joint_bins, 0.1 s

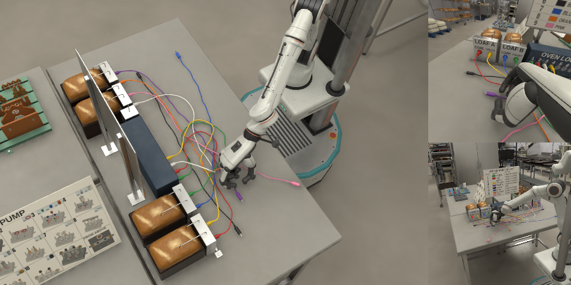R joints -34 13 111 -39 16 77, 607 383 29, 6 43 -90, 99 -13 0, 9, tips 24 44 154, 25 89 157, 9 61 105, -14 57 94, -30 55 84. Torso joints 351. Base. Camera 1110 931 1583, -29 -42 -86, -86 51 4

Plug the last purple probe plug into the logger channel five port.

129 133 124 142 125 112 18 128 128 128 128 128 128 128 128 128 128 128 128 128 128 128 128 128 128 128
